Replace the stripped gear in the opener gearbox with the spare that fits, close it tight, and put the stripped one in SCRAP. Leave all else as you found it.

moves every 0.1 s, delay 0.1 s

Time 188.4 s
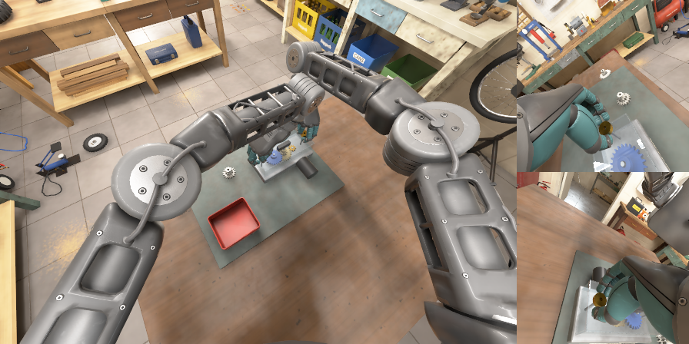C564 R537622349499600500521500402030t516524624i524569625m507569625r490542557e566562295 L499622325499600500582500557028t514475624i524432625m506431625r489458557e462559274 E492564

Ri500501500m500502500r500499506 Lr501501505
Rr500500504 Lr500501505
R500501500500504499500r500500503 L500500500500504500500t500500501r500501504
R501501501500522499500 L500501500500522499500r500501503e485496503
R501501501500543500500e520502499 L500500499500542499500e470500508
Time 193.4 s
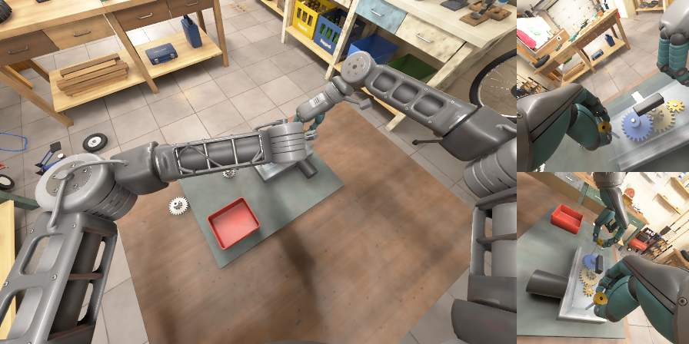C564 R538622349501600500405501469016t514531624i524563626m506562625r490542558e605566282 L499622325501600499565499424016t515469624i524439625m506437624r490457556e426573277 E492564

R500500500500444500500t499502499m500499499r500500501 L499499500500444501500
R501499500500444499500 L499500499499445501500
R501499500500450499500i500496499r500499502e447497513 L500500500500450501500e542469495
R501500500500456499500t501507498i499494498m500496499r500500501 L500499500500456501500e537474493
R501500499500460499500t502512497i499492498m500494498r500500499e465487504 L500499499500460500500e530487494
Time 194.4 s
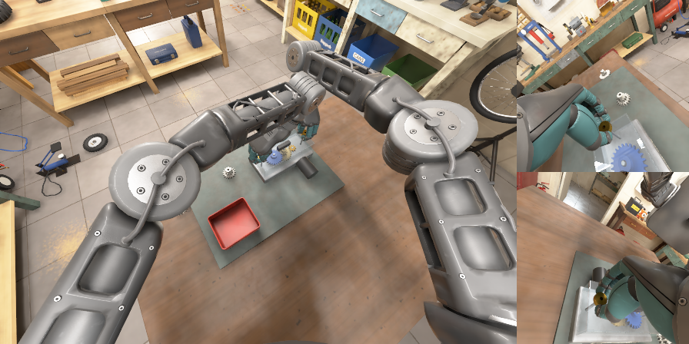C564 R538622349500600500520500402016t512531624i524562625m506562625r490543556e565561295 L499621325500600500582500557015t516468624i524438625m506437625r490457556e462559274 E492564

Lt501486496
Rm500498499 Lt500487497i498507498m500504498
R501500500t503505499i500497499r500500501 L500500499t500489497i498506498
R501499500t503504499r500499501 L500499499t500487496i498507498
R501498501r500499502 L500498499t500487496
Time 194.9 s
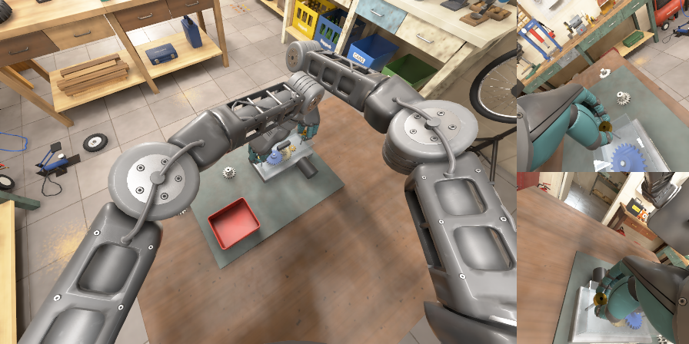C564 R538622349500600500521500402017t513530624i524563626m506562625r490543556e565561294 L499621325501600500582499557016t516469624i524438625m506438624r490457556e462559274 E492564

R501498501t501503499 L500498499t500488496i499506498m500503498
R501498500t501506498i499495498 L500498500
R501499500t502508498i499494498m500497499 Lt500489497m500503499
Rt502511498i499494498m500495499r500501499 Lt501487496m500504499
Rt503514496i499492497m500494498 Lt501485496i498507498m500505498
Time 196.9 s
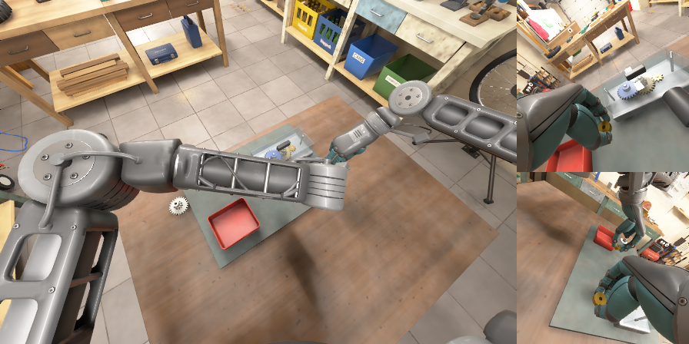C564 R560622317501600500403501475015t513531624i523562625m506560625r490543556e630557258 L511622300500600500560500420016t515468624i524438625m506437624r490457556e438558278 E492564

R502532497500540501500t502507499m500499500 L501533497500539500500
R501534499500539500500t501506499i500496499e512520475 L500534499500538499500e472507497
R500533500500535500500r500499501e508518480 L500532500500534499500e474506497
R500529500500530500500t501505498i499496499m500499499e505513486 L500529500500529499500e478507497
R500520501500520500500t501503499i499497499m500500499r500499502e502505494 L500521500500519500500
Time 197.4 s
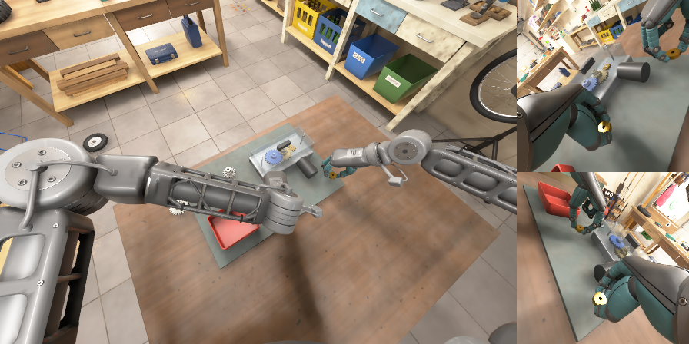C564 R561639316501600500409501541016t513530624i524562625m506561625r490543556e639567242 L511638299500600500497500400016t515468624i524438625m506437624r490457556e424562277 E492564

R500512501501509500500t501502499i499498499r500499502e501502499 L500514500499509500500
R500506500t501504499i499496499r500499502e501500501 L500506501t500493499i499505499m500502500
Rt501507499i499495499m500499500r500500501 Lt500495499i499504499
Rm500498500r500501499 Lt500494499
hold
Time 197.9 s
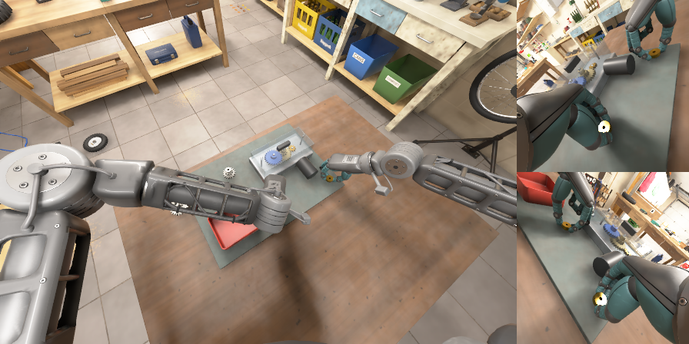C564 R561644316500600500415500553016t513530624i524562625m506561625r490542559e639569241 L511643299500600499485499401017t515469624i524438625m506437624r490457556e421564276 E492564

Rt501506499 L500501500501500500500t501494498i499503499m500501499
Rt501502500i500498500m500499500 Lt500498500i500501500m500501500
Rt500499500i500501500m500501500r500499501 Lt500501500i500499500m500499500
Rt500497500i500503500m500504500 Lt500503500i500497500m500497500
Rt500495500i500505500m500506500 Lt500505500i500495500m500494500
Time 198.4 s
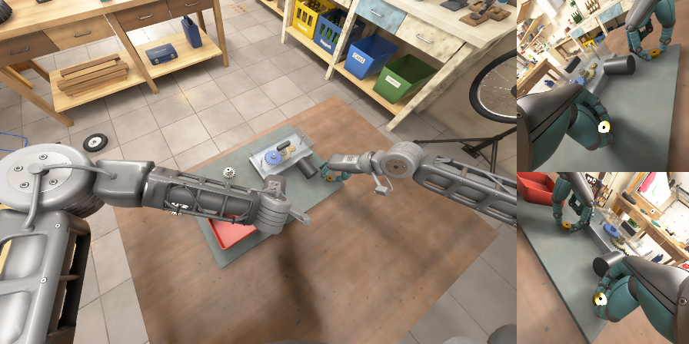C564 R561644316501600500415500553018t513529625i524563626m506561625r490542558e639569241 L511643299500600500485500401019t515471624i524438625m506437624r490457556e421564276 E492564

Rt501492500i500509500m500509500r500499503 Lt500508500i500490500m500490501r500502504
Rt502494500i500507500m500507500r500499505 Lt500506500i500493500m500494501r500503506
Rr500499505 Lr500503507
Rr500500504 Lr500501506
Rm500501500r500500503
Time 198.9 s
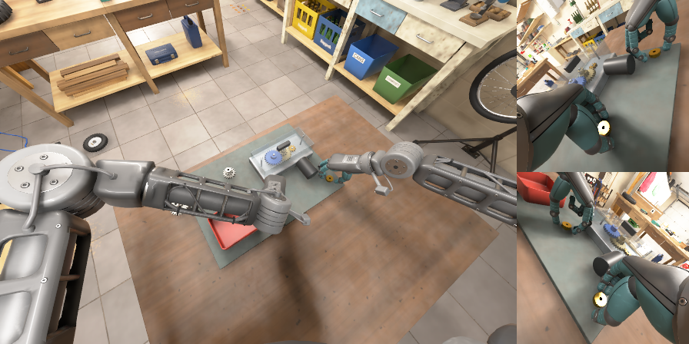C564 R561644316501600500415500553035t515521625i524572626m506571625r490540564e639569241 L511644299500600500485500401035t515478624i524428625m506428625r490460562e421564276 E492564

L500499500r500499502
R500495500 L500494500
R500488500 L500488500r500500501
R500475501 L499480500501502500500
R500464501 L499475500502505500500
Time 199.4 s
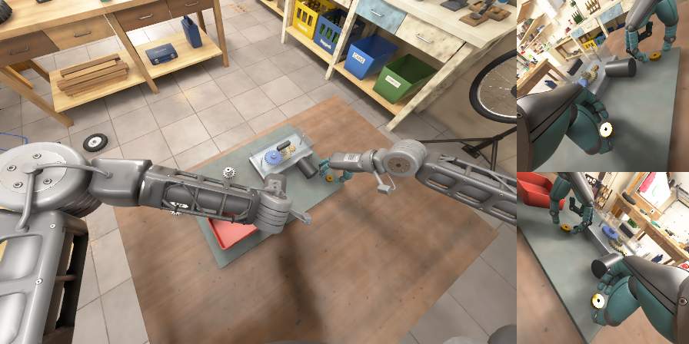C564 R561640315501600500415500553036t515521625i524572626m506572625r490540566e639569240 L511640299500600500484500401036t515479624i524428625m506428625r490460566e420563276 E492564

R499456501499501500500 L500474500505512501500
R496455502 L500478499509520502500e487480493
R488462506498504502500 L500482498513528504500e484481492
R478472511497507504500 L500485497515533506500e482482491
R468483518496510506500 L500486497516536508500e484481490
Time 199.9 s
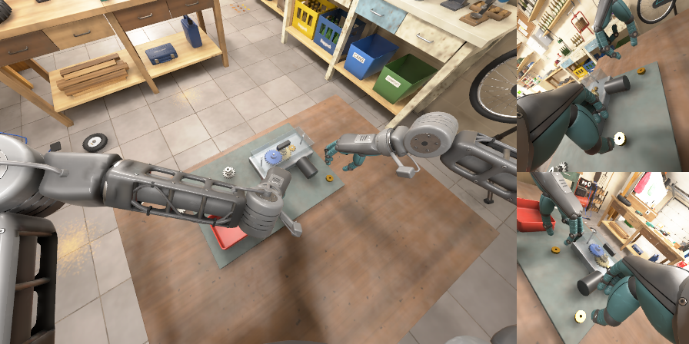C564 R558619317499600498417500556036t515521625i524572626m506572625r490540566e640567239 L511628299498599516452513413036t515479624i524428625m506428625r490460566e414554273 E492564

R461492523495513507500e482483536 L500487498516536510500e487478489
R456497525494514508500e478481540 L500487498516535513500e492474489
R454498526493515508500 L500487497515535515500e498468488
R454499525493515507500 L500488498514532516500e504464487
R455498524493515507500 L499489498513528516500
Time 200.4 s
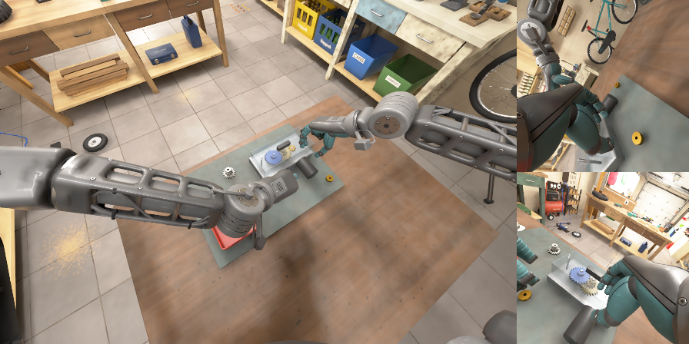C564 R536616329484598489433498574036t515521625i524572626m506572625r490540566e630558257 L511621299496589545408514464036t515479624i524428625m506428625r490460566e409542267 E492564

R460500522493513506500 L500492499510520513500
R468502518494510505500 L500495499506513508500
R481502511497506503500 L500498500502506504500
hold
R500500500 L501500499500500500500
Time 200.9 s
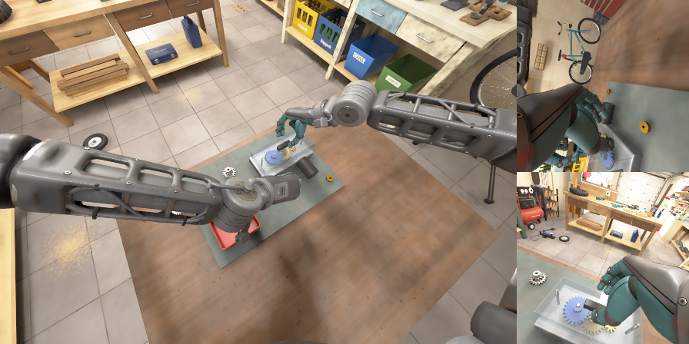C564 R520615338474595483447501585036t515521625i524572626m506572625r490540566e617554272 L511617299495582557400500491036t515479624i524428625m506428625r490460566e413529263 E492564

hold
L500500500
hold
Lt500503501i499495501m500503499
Lt500512502i497485502m499516489
Lt500524501i495474501m499526471
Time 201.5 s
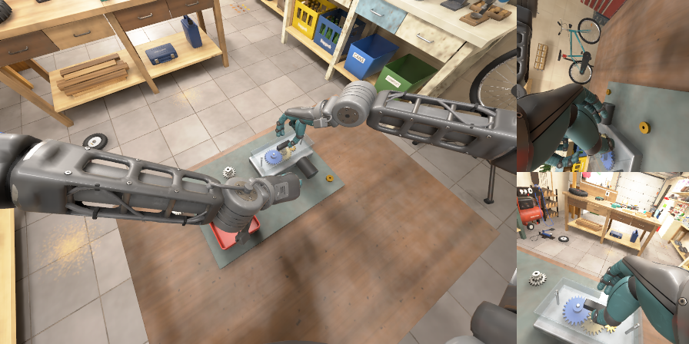C564 R520615338474595484447500585036t515521625i524572626m506572625r490540566e617554272 L511617299495582557400500491038t515481625i523425626m506430624r490460566e413528263 E492564

Lt501528498i495474498m500521461
Lt500520496i494483496m501511467
Lt500510497m501503481
Lm501501491
hold
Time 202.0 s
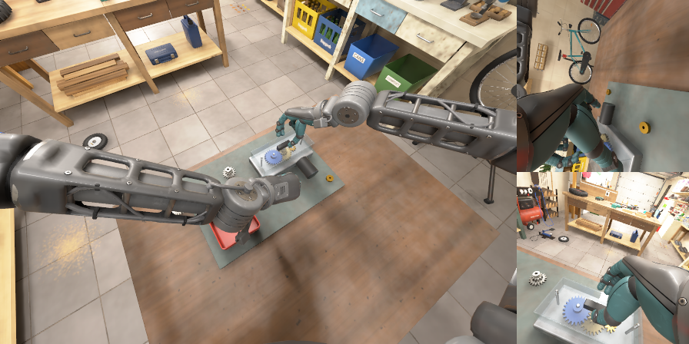C564 R520615338474595484447500585036t515521625i524572626m506572625r490540566e617554272 L511617299495582557400500491071t515511623i516395624m506457577r490460566e413529263 E492564

Lm500500498
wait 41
R500504500t500504499i500498499m500499500
R499509499t501508498i499495499m500497499r500500498
R499513499t500503500i500498500m500499500r500499500
R499514499t500504500i500498500m500498500r500500499e497501503
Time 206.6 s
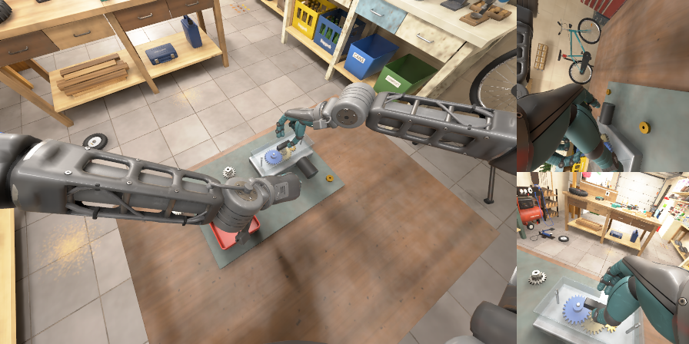C564 R520617338474595484447500585030t515525624i524570625m506571625r490540565e617554272 L511617299495582557400500491071t515512623i515394624m506457575r490460566e413529263 E492564

R500513500t500497501i500501501m500501501r500500501
R500509500i500501500m500500501
hold
hold
R500501499t500506500i500494500m500494500
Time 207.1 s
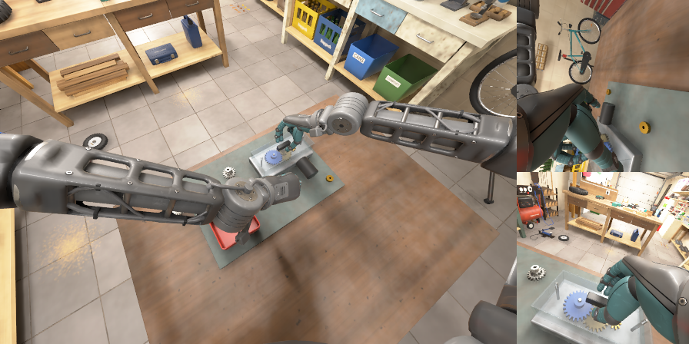C564 R519622338474595484447500585031t515524624i524570625m506570626r490540566e616555273 L511617299495582557400500491071t515512623i515394624m506457575r490460566e413529263 E492564

Rt500512500i500489500m500488500
Rt500506500i500494500m500494500
R500501500t500505499m500497499r500500499
Rt500509497i499497499m499496498r500500497
Rt501510497i499496499m499495498
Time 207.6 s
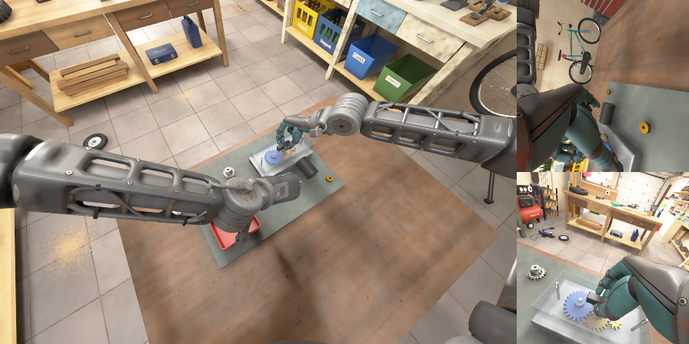C564 R519623337474595484447500585014t515532624i524562625m507562625r490540566e616555273 L511617299495582557400500491071t515512623i515394624m506457575r490460566e413529263 E492564

Rr500500497
Rt501506498i500498499m500497499r500500497
hold
Rt500506499r500500497
hold
Ri500499500r500501497
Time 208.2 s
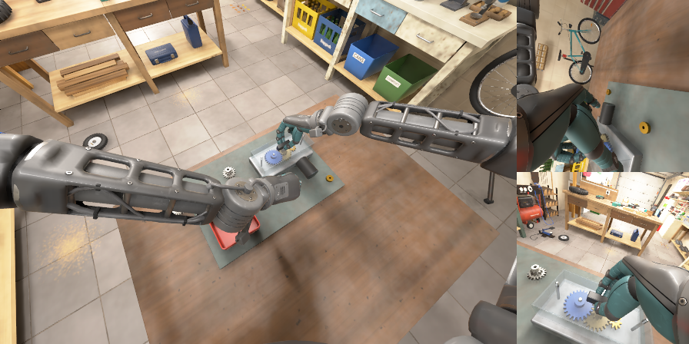C564 R519623337474595484447500585011t515534624i523560624m506560624r490540560e616555273 L511617299495582557400500491071t515512623i515394624m506457575r490460566e413529263 E492564

hold
hold
Rr500501499
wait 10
R500495500 Lt500492502i500504502
R500489500 Lt500482502i500511502
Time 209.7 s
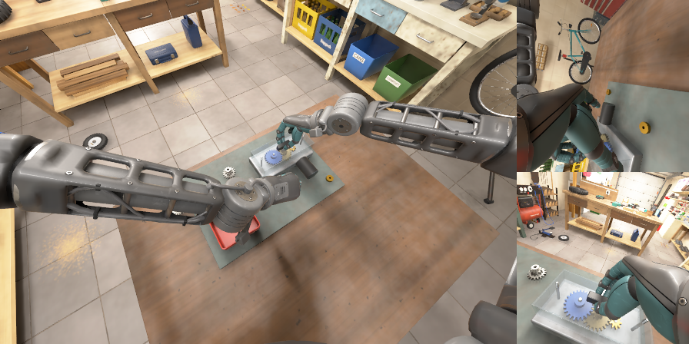C564 R519623337474595484447500585011t515535624i523561625m506560625r490542557e616555273 L511617299495582557400500491071t515512623i515394624m506457575r490460566e413529263 E492564

R500482501t501507498i500497499m500496499r500501500 Lt500484501i500512501
R500477501 Lt500489500i500513500
R500468500i499496499 Lt500490500i500511500
R502462501t501509497m500495498r500500499e503488494 Lt500487500i500512500
R510465506t501510497i499496499m500494498e504489493 Lt500488500i500512500
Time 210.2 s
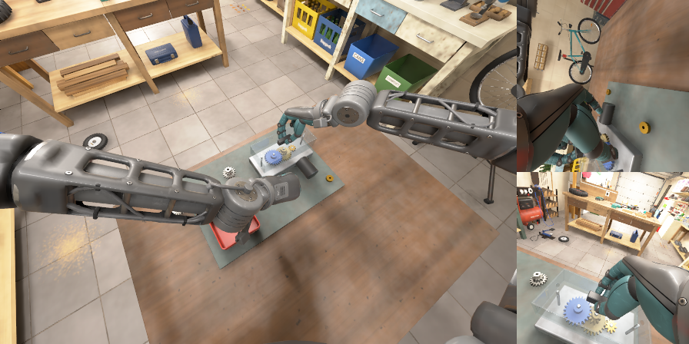C564 R519613337474595484447500585010t515535624i524560625m506560625r490543556e617553272 L511617299495582557400500491042t515492625i515413625m506457575r490460566e413529263 E492564

R520474513 Lt500491500i500512500
R535487522i500495499 Lt500499500i500503500m500500499
R546496530 Lt500499500i500504500
R553502533 Lt500499499i500504499
R553502533e506509496 L500500501t501494499i501509499m500500498r500500498
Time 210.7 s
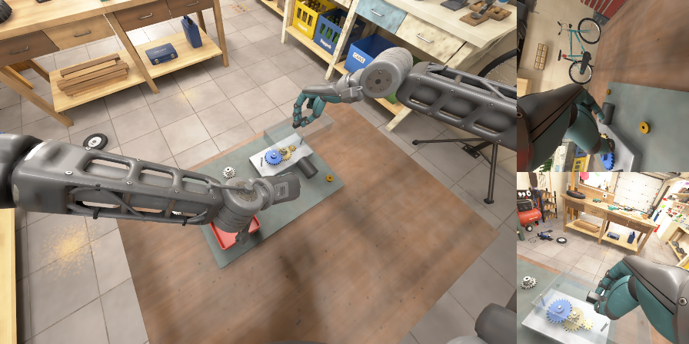C564 R533602346474595484447500585010t516535624i524560625m507560625r490543556e621553268 L511617299495582557400500491025t515481625i515426626m506457574r490460566e413529263 E492564

R552503533e502506499 L500499506499496500500t500497500i500502500m500500501r500499500
R551502533e499506502 L501499513498491500500t500494499i500504499m500500499r500500499
R550503531500500500500e496507506 L503498522497483500500t500502500i499496500m500500502r500500501
R545502529 L504497530497477499500m500500501e519504509
R533501522 L505496535498474499500e517518515
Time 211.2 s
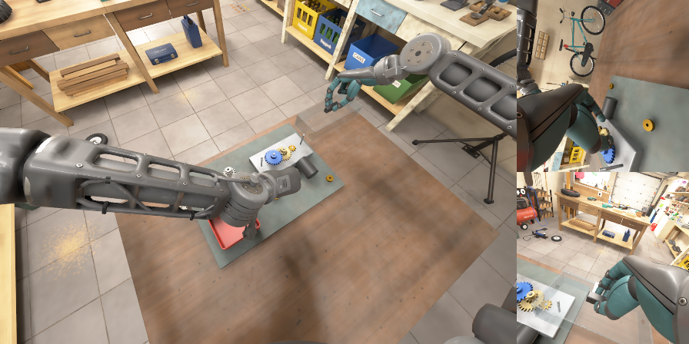C564 R560603362474595484447500585010t516535624i524560625m507560625r490543556e621557268 L511617304488583554402500478016t515475624i516432624m506457573r490460565e417528264 E492564

R521500513 L504496537499473500500e517525517
R510500506 L504497537500473502500e525519515
L504498535501474502500e533509510
L504500532503477502500e534506507
L502504527503481503500
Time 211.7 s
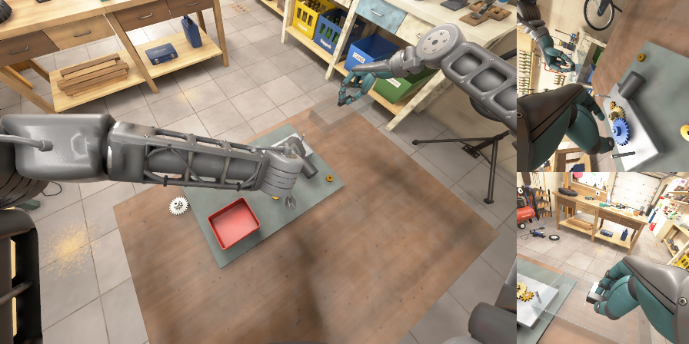C564 R571604369474595484447500585010t516535624i524560625m507560625r490543556e619559271 L512615322465584541423499436021t515478624i515428625m506457574r490460566e429536271 E492564

L500510518503488502500
L499514511502494501500e508517507
L498517505e500519507
L498514502e497518506
L498508501
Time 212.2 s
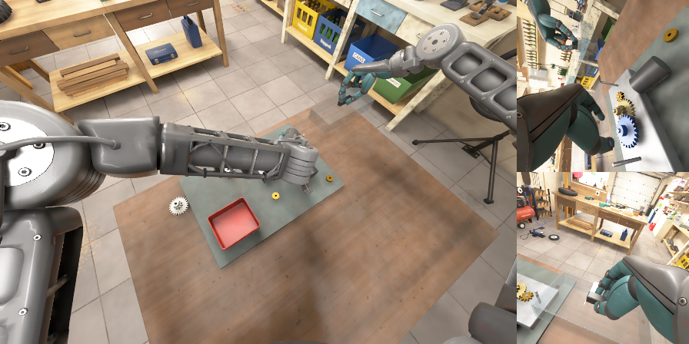C564 R570604369474595484447500585010t516535624i524560625m507560625r490543556e619559271 L512621330455582535438499422021t515478624i515428625m506457574r490460566e437543274 E492564

hold
hold
hold
L500504501500499500500
L499509501
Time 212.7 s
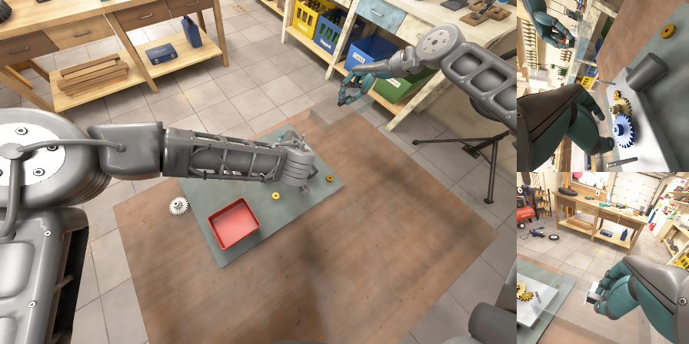C564 R570604369474595484447500585010t516535624i524560625m507560625r490543556e619559271 L512623331455582536438500422021t515478624i515428625m506457574r490460566e436546275 E492564

L499514501
L498515502
L498514501
L499510501
Rm499494497 L500505500
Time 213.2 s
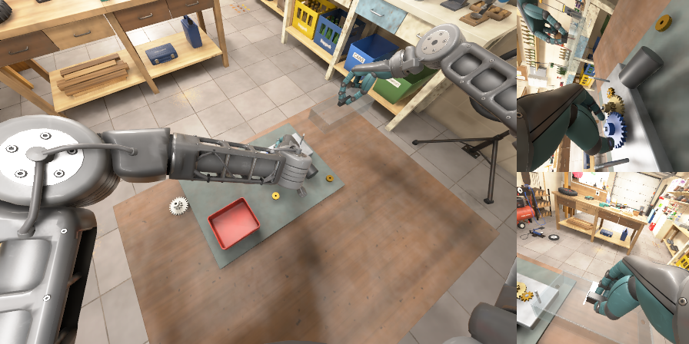C564 R570604369474595484447500585010t516535624i524560625m507560625r490543556e619559271 L511629331455582535438500421021t515478624i515428625m506457574r490460566e437550276 E492564

Li500499501
hold
Lt500495500i500503500
Lt500496500i500505500
Lt500496500i500505500
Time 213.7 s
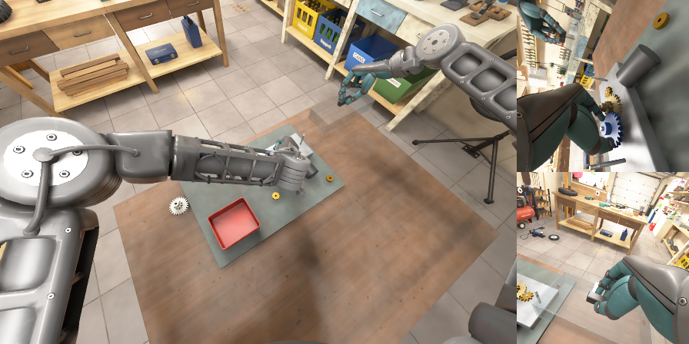C564 R570604369474595484447500585010t516535624i524560625m506559625r490543556e619559271 L511630331455582535438500421019t515477624i515429625m506457574r490460566e437550276 E492564

Lt500497500i500505500
Li500504500
Lt499497500
Lt499500500
Lt500497499i501506498m500500499r500500499
